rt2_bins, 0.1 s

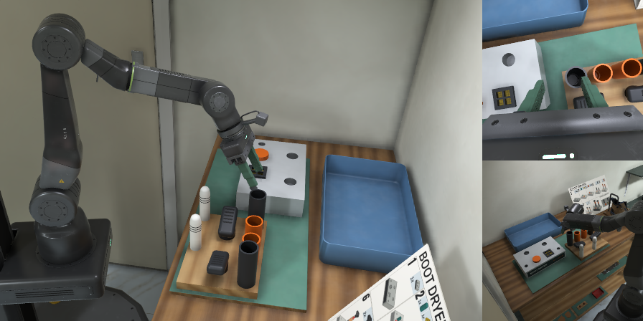R 580 -72 986, 45 -16 -88, -34 -94 -1, 59. Base. Camera 394 -1035 1673, 13 82 -55, 99 -12 5

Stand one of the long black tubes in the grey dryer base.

0 128 123 123 128 125 132 118 128 128 128
